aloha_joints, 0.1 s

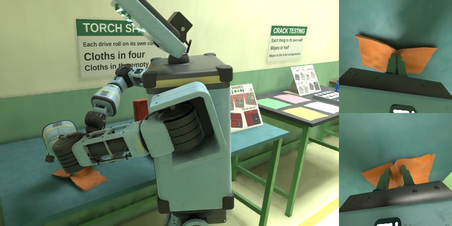R joints 96 45 -121 116 -111 52 -156, 383 -189 37, 13 15 -98, -80 60 -1, 32. L joints 75 -7 -88 58 -101 78 118, 433 -115 36, -11 -15 -98, 81 -59 0, 3. Torso joints 519. Base. Camera 32 886 665, 0 -95 -32, -100 -1 4
[1.315, -0.126, -1.536, 1.006, -1.768, 1.355, 2.058, 0.03, 1.677, 0.794, -2.107, 2.017, -1.943, 0.904, -2.715, 0.29, 0.519, 0.000, 0.000, 0.000]

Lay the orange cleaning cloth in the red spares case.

[1.315, -0.126, -1.537, 1.005, -1.768, 1.355, 2.057, 0.00, 1.669, 0.790, -2.109, 2.009, -1.949, 0.899, -2.714, 0.29, 0.519, 0.000, 0.000, 0.000]
